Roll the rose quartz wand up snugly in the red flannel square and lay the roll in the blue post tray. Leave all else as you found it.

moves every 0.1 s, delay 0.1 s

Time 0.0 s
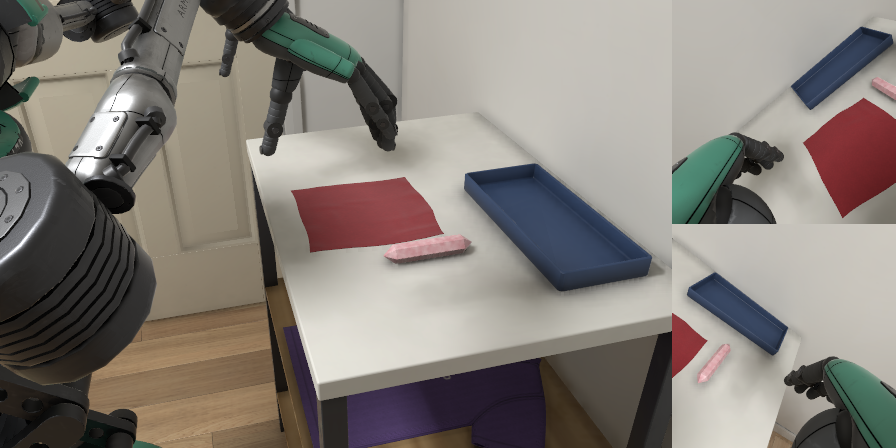C531 R494564404501600500598499518096t515488623i521606624m504606625r487607622l472604602e458547320 L471569486500600500402500481096t515512623i521394624m504394625r488393622l472396602e397558541

hold
B502505504
B507517514
B513531526
B517542534
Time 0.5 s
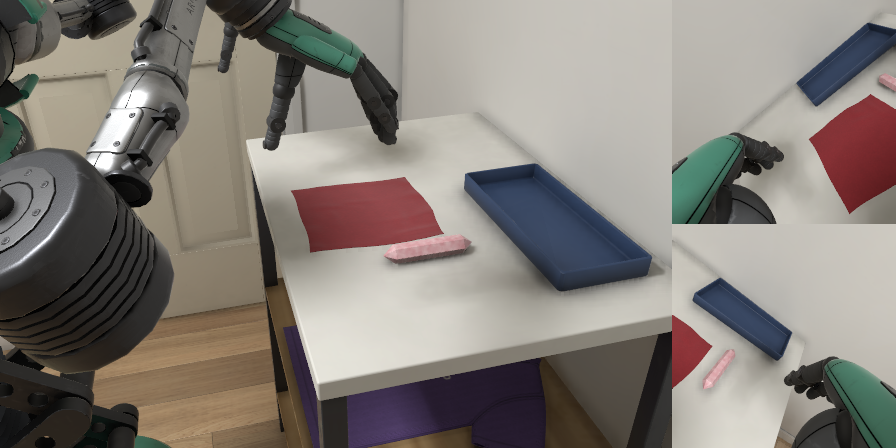C531 R496564415501600501598499522096t515488623i521606624m504606625r487607622l472604602e463547330 L470568495501600501403501477096t515512623i521394624m504394625r488393622l472396602e393558548

B518545536
B516540532
B511527523
B505512510
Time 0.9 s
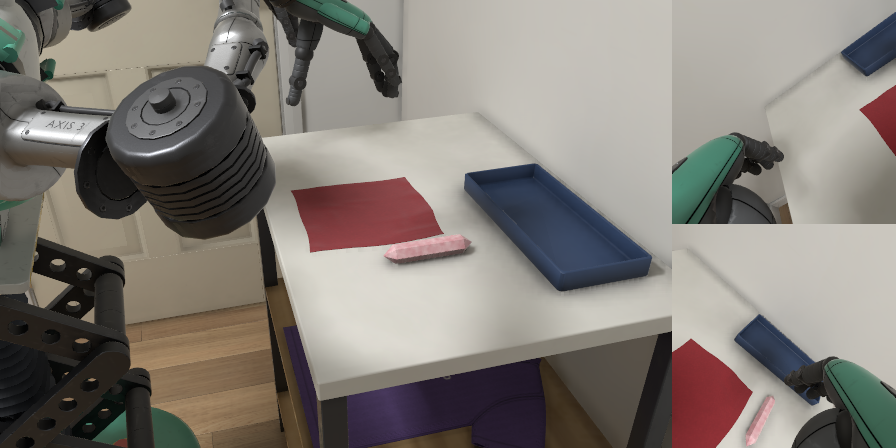C531 R498564449501600499595500531096t515488623i521606624m504606625r487607622l472604602e473547357 L464570527500600499405500468096t515512623i521394624m504394625r487393622l472396602e384558568

hold
hold
hold
hold
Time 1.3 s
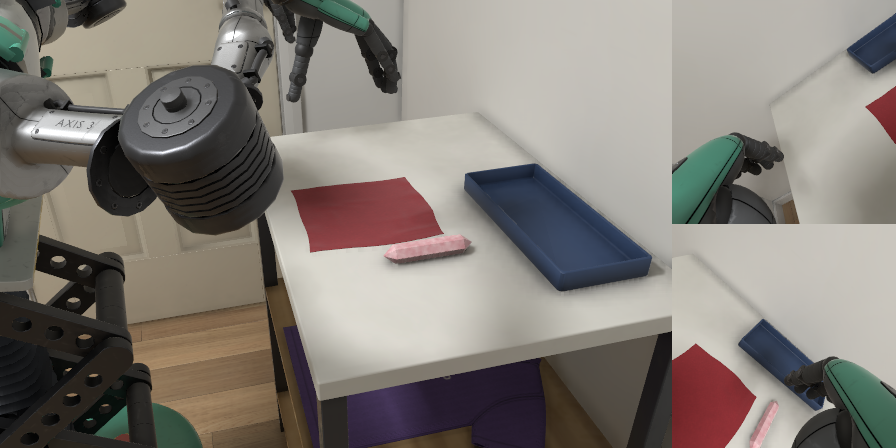C531 R498564446501600500595499531096t515488623i521606624m504606625r487607622l472604602e474547358 L465569524500600500405500468096t515512623i521394624m504394625r488393622l472396602e383558568

hold
hold
hold
hold
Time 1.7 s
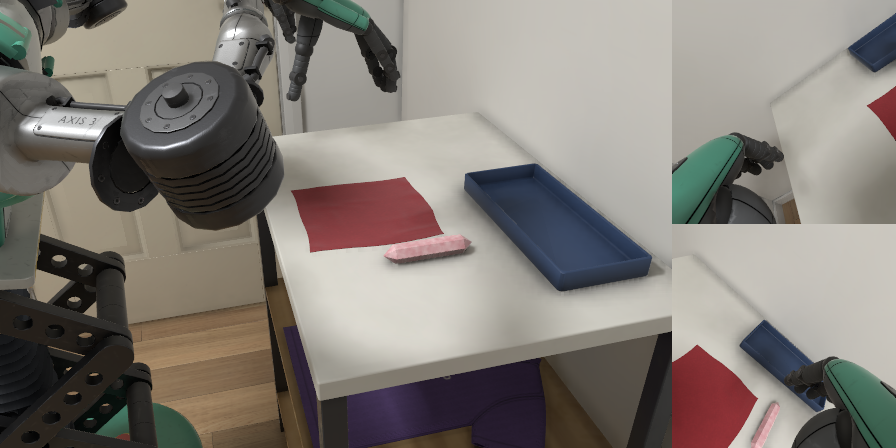C531 R498564447501600500595499531096t515488623i521606624m504606625r487607622l472604602e474547358 L465569525500600500405500468096t515512623i521394624m504394625r488393622l472396602e383558568

hold
R503503500500495500500t500502501i500498501m500497500r500497500l500498501
R507507498501490499500t500508501i500492501m500492500r500492500l500494503
R511510496502486499500t500511501i500489501m500488500r500488500l500492504
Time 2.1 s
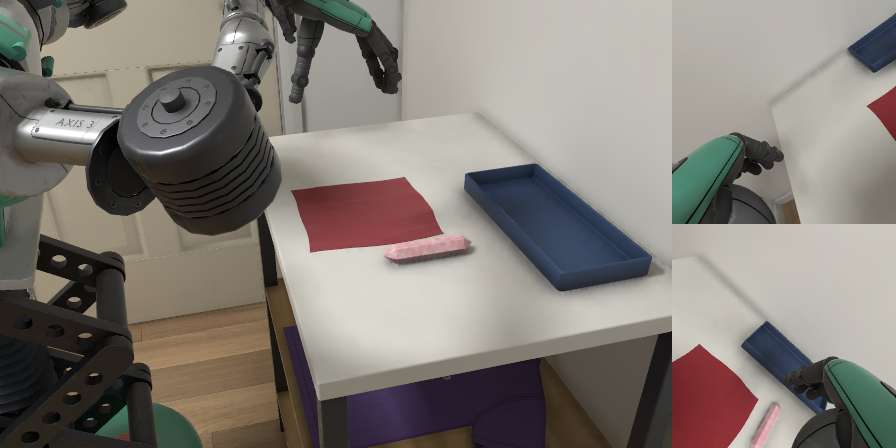C531 R500567446501600501591499541091t515494624i521599626m504600625r488601622l472600604e472549356 L465569525500600500405500468096t515512623i521394624m504394625r488393622l472396602e383558568

R513512495502483499500t500512500i500488500m500488500r500488500 L500499499
R514512496502482499500t500512500i500489500m500488500r500488500l500495502
R513512497502481499500t500513500i500489500m500488500r500488500l501492503
R513513497502481499500t500513500i500488500m500488500r500488500l501488503
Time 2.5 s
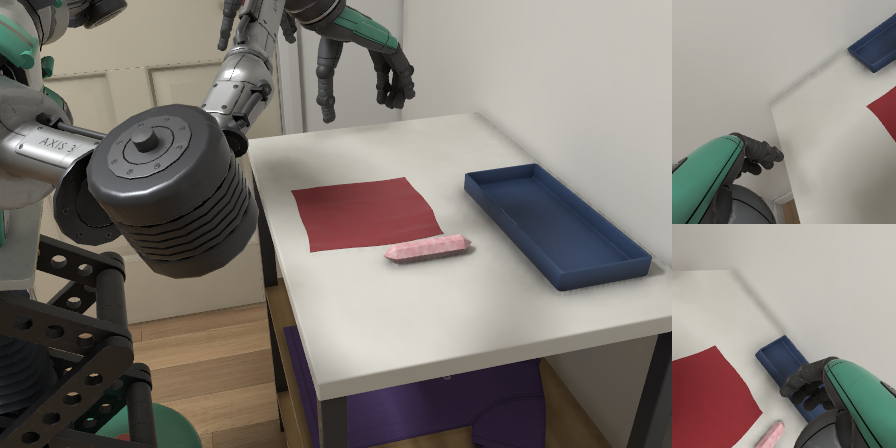C531 R506572445502600503577497564060t515509624i521584626m504584625r488584622l472591608e468553349 L465569525500600500405500468096t515512623i521394624m504394625r488393622l472396602e383558568

R514513496502482499500t500506500i500498500m500499500r500495500
R514512495502482499500t501519497i500492499m500496499r500496500l500492500
R514512496502482499500t500502500i500497500m500496500l500498500
R514513496502482499500t500508499i500493499l500497500
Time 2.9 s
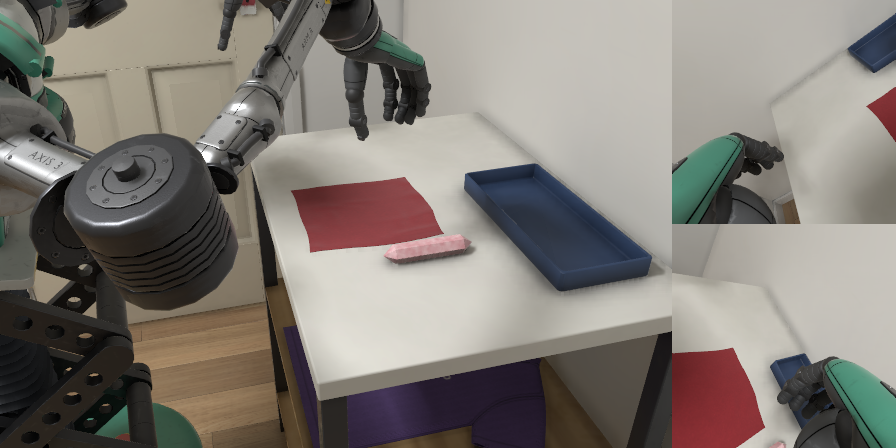C531 R512577443501600506559494580041t516523623i521577625m504579625r488579622l473581609e465557346 L465569525500600500405500468096t515512623i521394624m504394625r488393622l472396602e383558568

R514513496502482499500t499494501i500500501r500499500
R514513496502482499500i500501500
R514513496502482499500
R514513496502482498500e503504505
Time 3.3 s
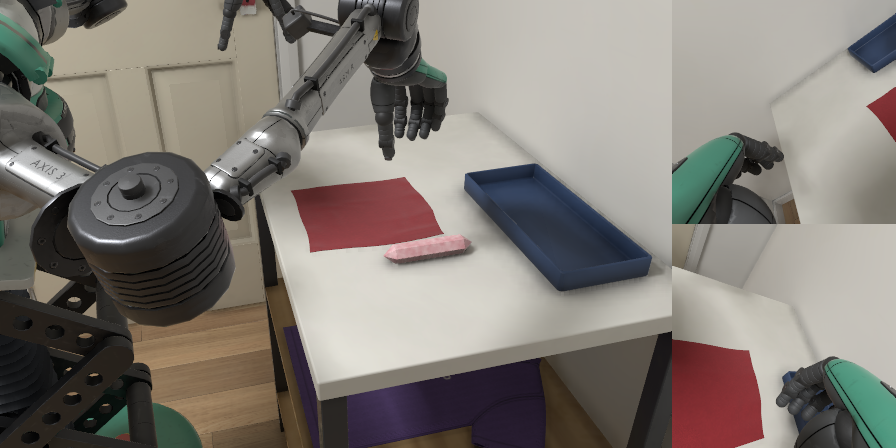C531 R519584441500600509532491594045t515517624i521577625m504577625r488578622l473580610e466560346 L465569525500600500405500468096t515512623i521394624m504394625r488393622l472396602e383558568

R514513496502482498500
R514512496502482499500
R514514496501482499500
R514516496501481499500
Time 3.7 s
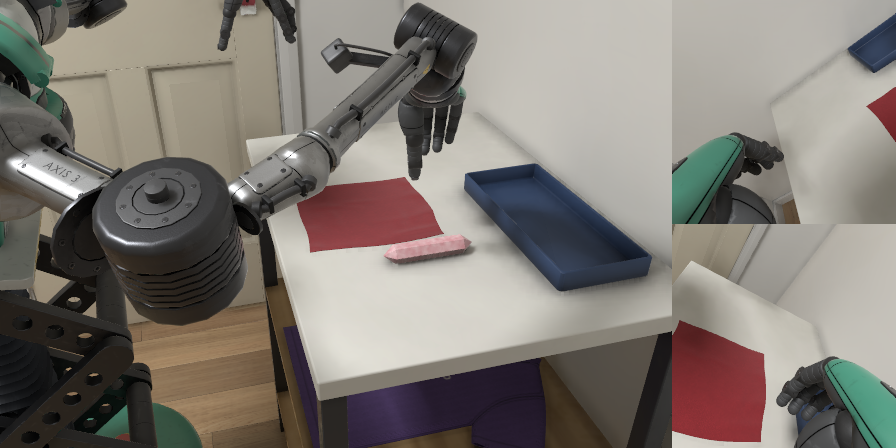C531 R525589440499599512505488599045t515517624i521577625m504577625r488578622l473580610e468563351 L465569525500600500405500468096t515512623i521394624m504394625r488393622l472396602e383558568

R514518496501481499500
R514522497502482498500
R513526497502484498500
R508529497501490499500
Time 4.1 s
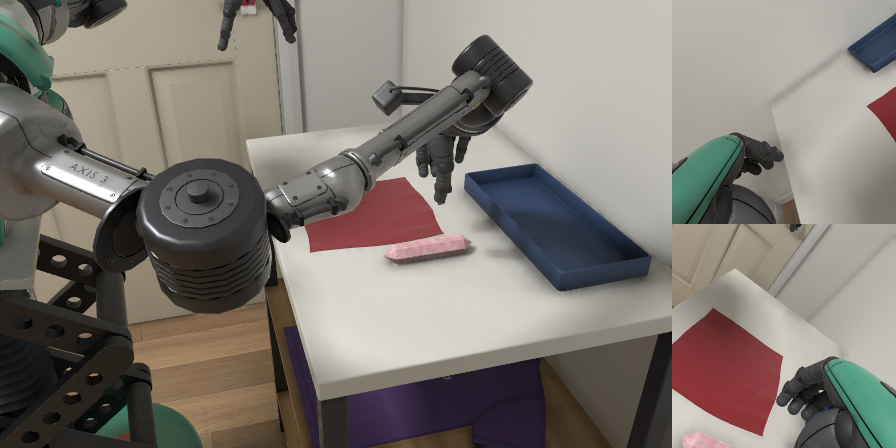C531 R530600438497599514480486597045t515517624i521577625m504577625r488578622l473580610e472567359 L465569525500600500405500468096t515512623i521394624m504394625r488393622l472396602e383558568

R502527499500496500500
R500517499
R500505500
hold
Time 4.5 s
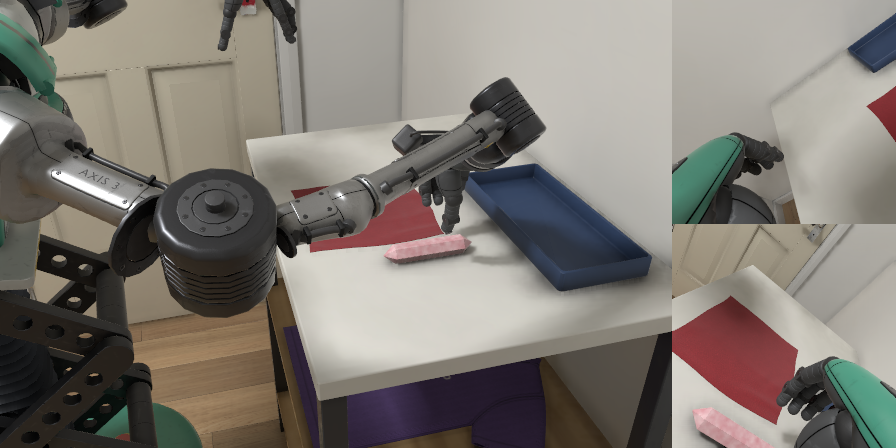C531 R530606438497599514478486597045t515517624i521577625m504577625r488578622l473580610e472570361 L465569525500600500405500468096t515512623i521394624m504394625r488393622l472396602e383558568

hold
R493511499496500499500
R487522497492501498500e496500490
R489525497493501498500
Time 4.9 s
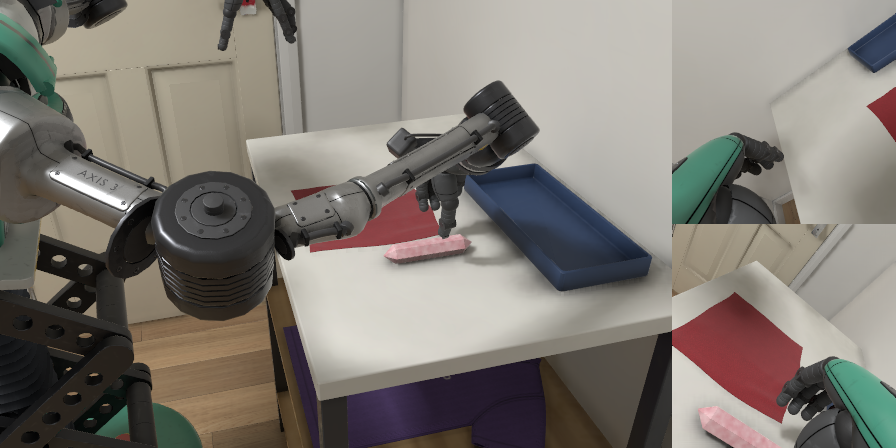C531 R528611438498600508479492597045t515517624i521577625m504577625r488578622l473580610e472570359 L465569525500600500405500468096t515512623i521394624m504394625r488393622l472396602e383558568

R495522498
R498521499499500500500
R499518500
R500510500
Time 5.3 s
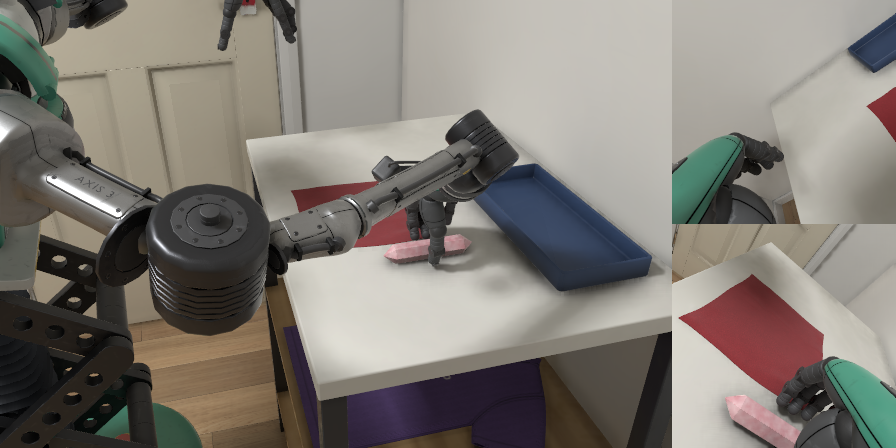C531 R527619437499600505479495598046t515517624i521577625m504577625r488578622l473580610e471572359 L465569525500600500405500468096t515512623i521394624m504394625r488393622l472396602e383558568

hold
R500505500
R500505500
Rt500502500i500498500m500497500r500497500l500499500
R500503500t500504500i500496500m500495500r500495500l500497500
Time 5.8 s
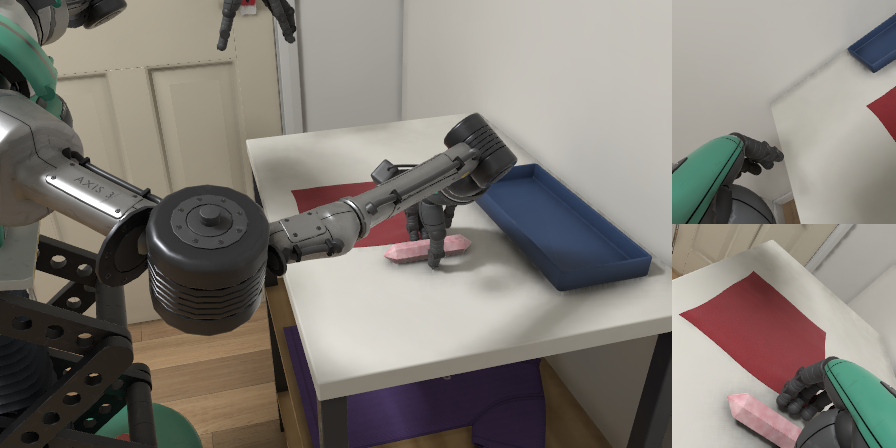C531 R526619437499600504479495598046t515517624i521577625m504577625r488578622l473580610e471572359 L464569525500600500405500468096t515512623i521394624m504394625r488393622l472396602e383558568

R500500500i500496500m500495500r500495500
Rt500504500i500496500m500495500r500495500l500497500
Rt500504500i500496500m500495500r500495500l500497500
Rt500504500i500496500m500495500r500495500l500497500
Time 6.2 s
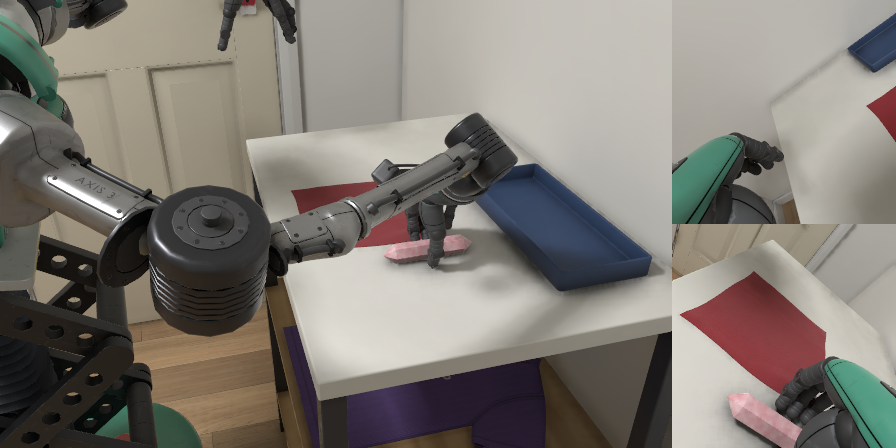C531 R527619437499600505479495598037t515519624i521572625m504571625r488572622l473576610e471572359 L465569525500600500405500468096t515512623i521394624m504394625r488393622l472396602e384558568

Rt500504500i500496500m500495500r500495500l500497500
R500501501t500504500i500496500m500495500r500495500l500496500
Rt500504500i500496500m500495500r500495500l500496500
Rt500504500i500496500m500501500r500495500l500496500
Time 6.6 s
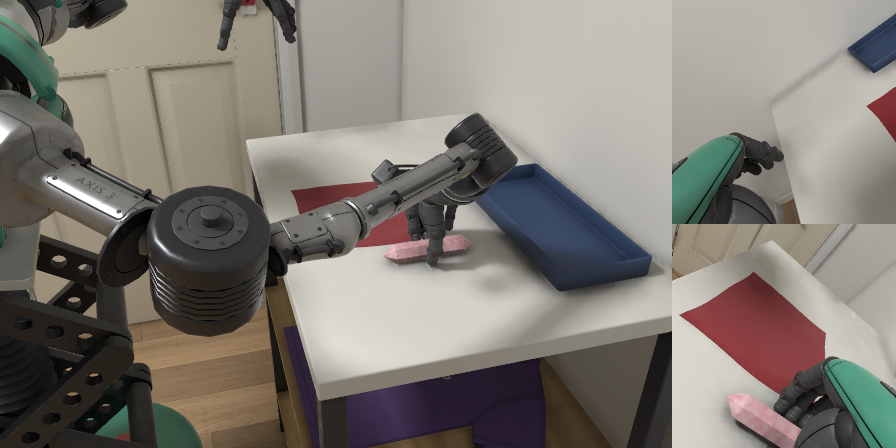C531 R526619437499600505479495598029t515522624i521567625m504565626r488565622l473571610e471573359 L465569525500600500405500468096t515512623i521394624m504394625r488393622l472396602e383558568

Rt500505500i500496500m500502500r500495500l500495500
Rt500501500i500496500r500494500l500495500
Ri500496500r500500499l500494500
Rt500504500i500499500m500499500r500498499l500495500
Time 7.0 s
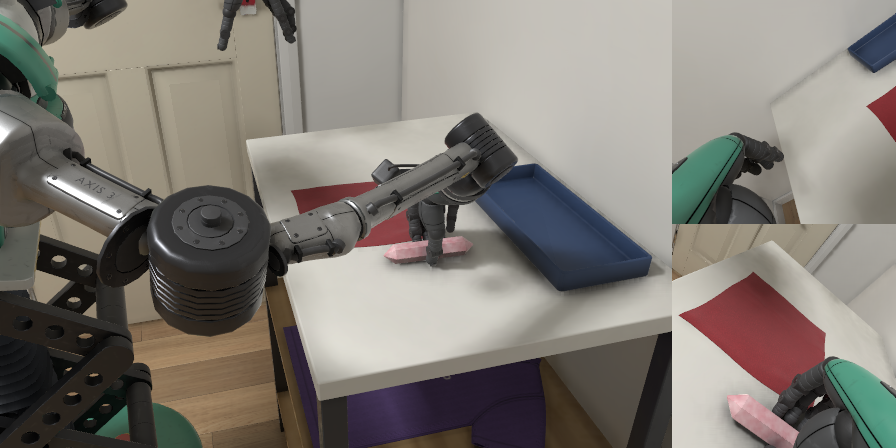C531 R526619437499600505479495598026t515523625i521563625m504566626r487560622l473565610e471573359 L465569525500600500405500468096t515512623i521394624m504394625r488393622l472396602e383558568

Rt501510498i500498499m500497499
Rt501515497i500496499m500496499r500499500
Rt501515496i500494498m500497499r500498499
R500500500i500492497m500497499r500497499l500498500
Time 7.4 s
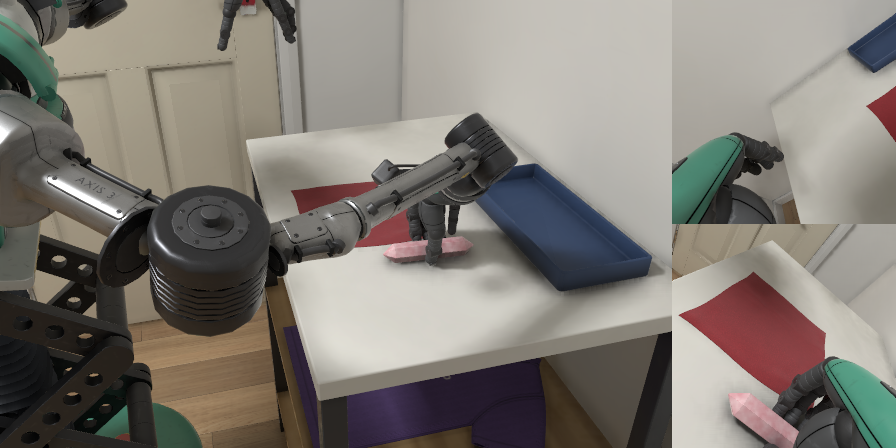C531 R527619437499600505479495598021t516527624i521563626m504563625r487561622l472561610e471573359 L465569525500600500405500468096t515512623i521394624m504394625r488393622l472396602e383558568

Rt500512497i499491497
Rm500497499
hold
hold
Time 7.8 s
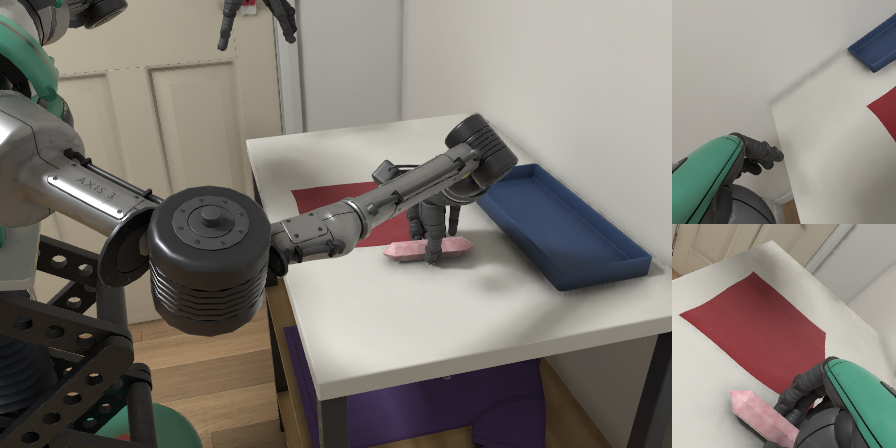C531 R527619437499600505479495598020t516527624i520563625m504562625r487560621l472559610e471573359 L465569525500600500405500468096t515512623i521394624m504394625r488393622l472396602e383558568

R500497500
R500493500
R500482500
R499473502500502500500
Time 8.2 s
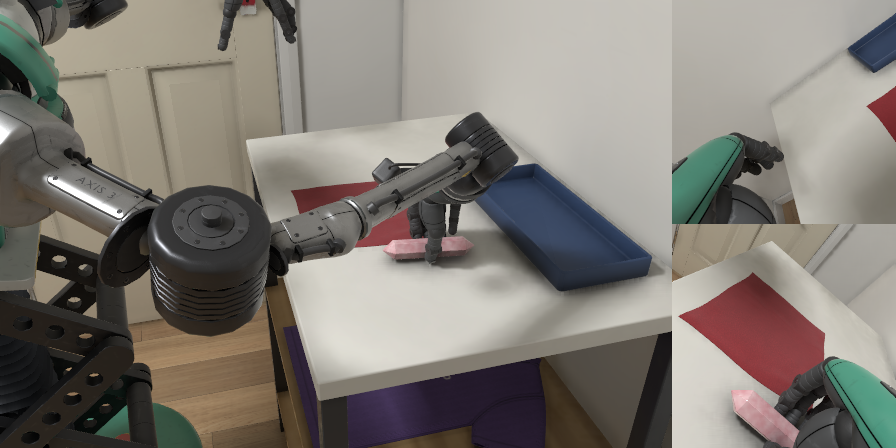C531 R527618437499600505479495598020t516527624i520563625m504562625r487560621l472559610e471572359 L465569525500600500405500468096t515512623i521394624m504394625r488393622l472396602e383558568

R496473507500509500500
R494481511500515500500
R493490514500518500500
R493496514500519500500e496494490
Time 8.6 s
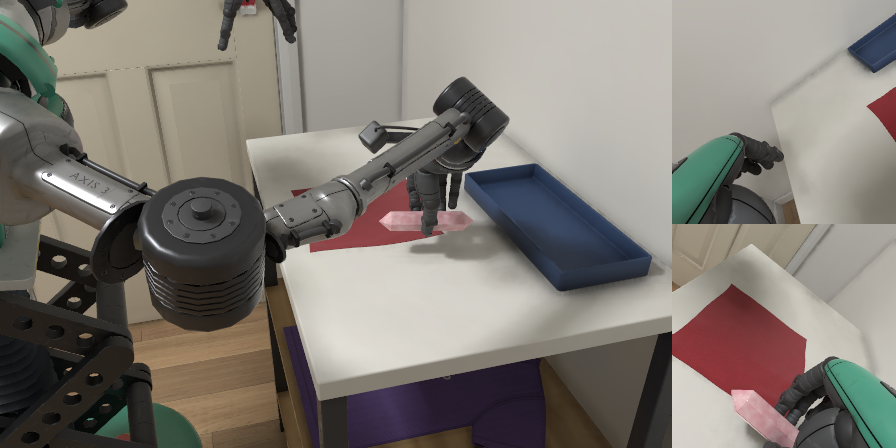C531 R525608441500600505494495600020t516527624i520563625m504562625r487559621l472559610e470569355 L465569525500600500405500468096t515512623i521394624m504394625r488393622l472396602e383558568

R493499514500519500500t499512497
R493499514501519500500
R492500515501519500500
R492500515500520500500
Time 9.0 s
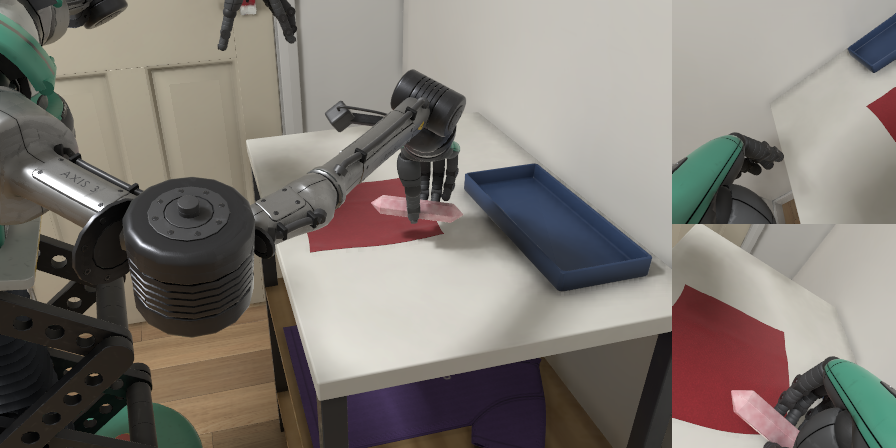C531 R522608448501600505526495596020t515527624i520562625m504562625r487560621l472559610e468568353 L465569525500600500405500468096t515512623i521394624m504394625r488393622l472396602e383558568

R493499515500520500500
R493499515500519500500
R493499514500519500500
R493500514500519500500
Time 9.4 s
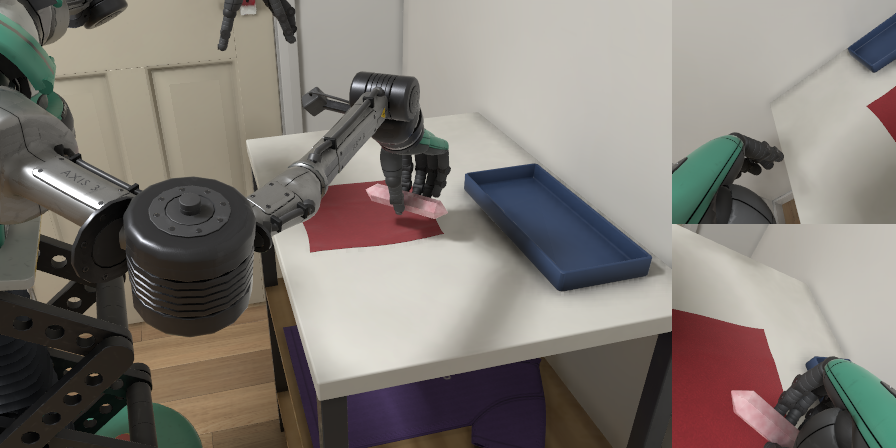C531 R519608454503600504553495585020t515527624i520562625m504562625r487560621l472559610e469568354 L465569525500600500405500468096t515512623i521394624m504394625r488393622l472396602e383558568

R493500515500519500500
R493500515500519500500
R493500515500519500500
R493500514500520501500e508502519
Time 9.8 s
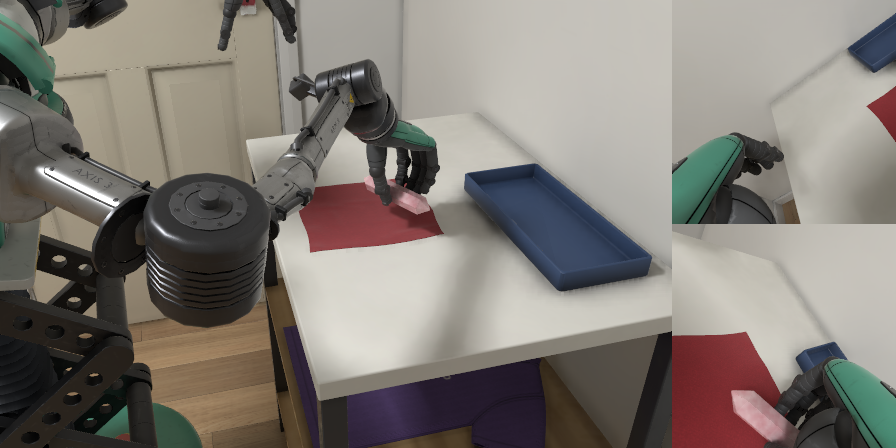C531 R517608461504600503575494566020t515527624i520562625m504562625r487560621l472559610e472570360 L465569525500600500405500468096t515512623i521394624m504394625r488393622l472396602e383558568

R493500514500520501500e508501521
R493500515500519500500
R493501515499519500500
R493502514499519500500
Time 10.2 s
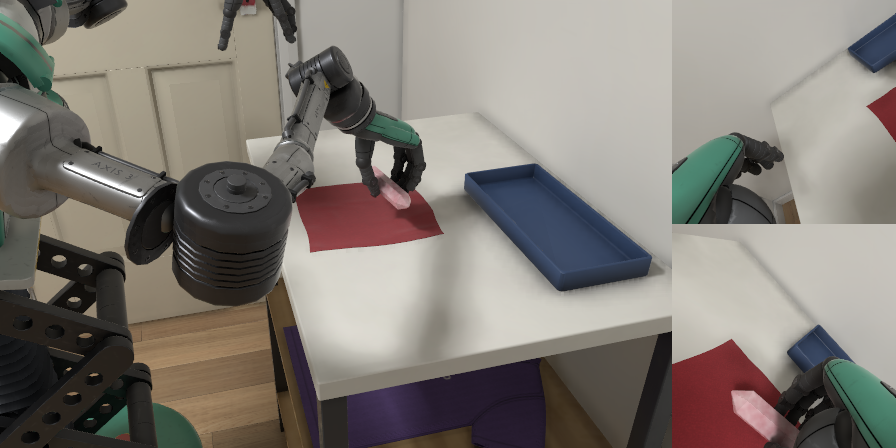C531 R514608466504600503589495545020t515527624i520562625m504562625r487560621l472559610e476571370 L465569525500600500405500468096t515512623i521394624m504394625r488393622l472396602e383557568

R494505512500516500500
R496509509500512500500
R498507505
R499502501
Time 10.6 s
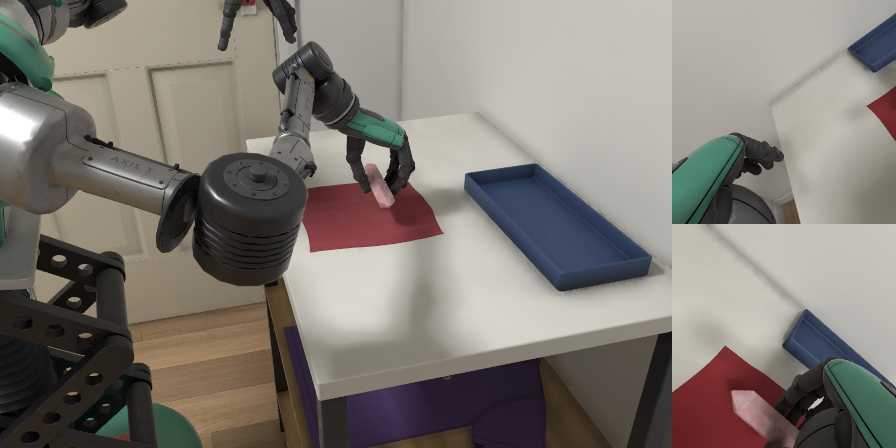C531 R513611471505600501597495525020t515527624i520562625m504562625r487560621l472559610e477574378 L465569525500600500405500468096t515512623i521394624m504394625r488393622l472396602e383558568

Rt498512498i500492498r501497499
hold
R500501500
R503508502
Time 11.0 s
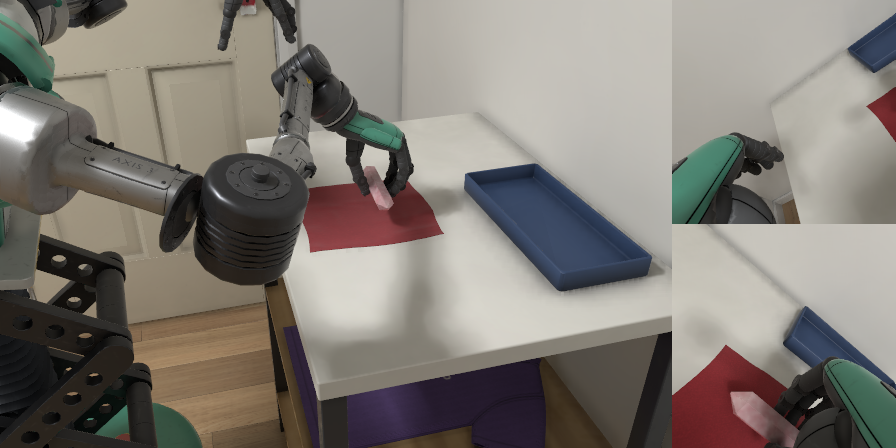C531 R512612471505600501597495525021t514527625i521562625m504562625r488560622l472559610e477574378 L465569525500600500405500468096t515512623i521394624m504394625r488393622l472396602e383557568

R505516504
R504518504
R502515502t500513497
R500508501
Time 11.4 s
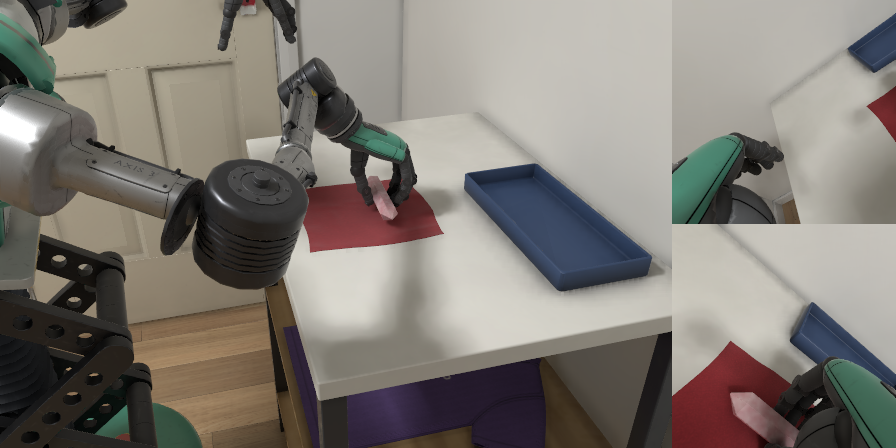C531 R514619472505600501597495525020t513527625i521562625m504562625r488560621l472559610e476577379 L465569525500600500405500468096t515512623i521394624m504394625r488393622l472396602e383558568

hold
R499502499500501500500t503515496i500492498m500497500r500499500l500498500
L500500500
hold
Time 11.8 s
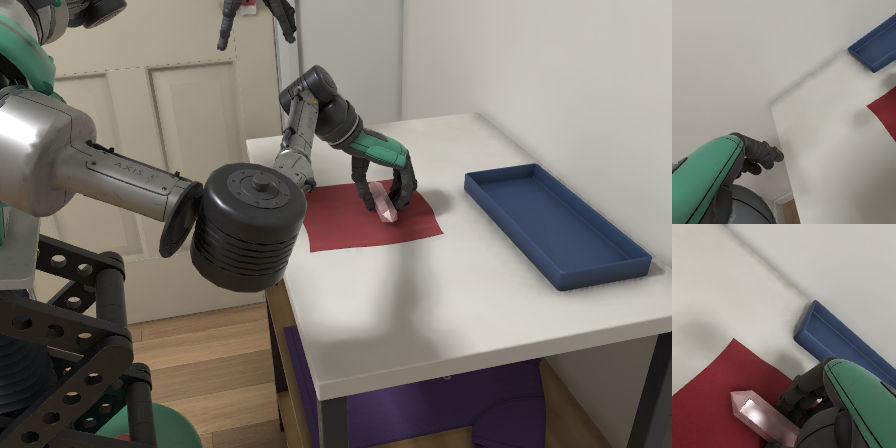C531 R514619472505600501597495524019t514528624i521562626m504562625r488560622l472558610e476577379 L465569525500600500405500468096t515512623i521394624m504394625r488393622l472396602e383557568

R500501500
hold
hold
Rm500496498
